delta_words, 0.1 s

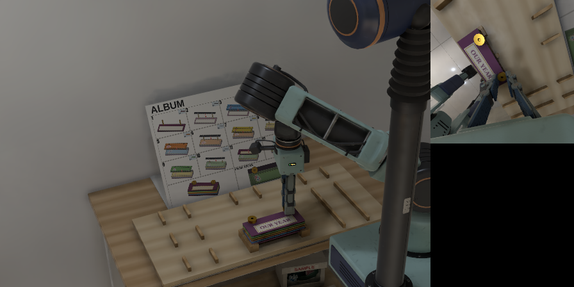R 135 1122 1489, 0 100 0, -12 0 99, 21. Base. Camera 1214, -3 53 85, 100 5 0

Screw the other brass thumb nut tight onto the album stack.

R down 1 near 1 cw 28 close 6 B500500500
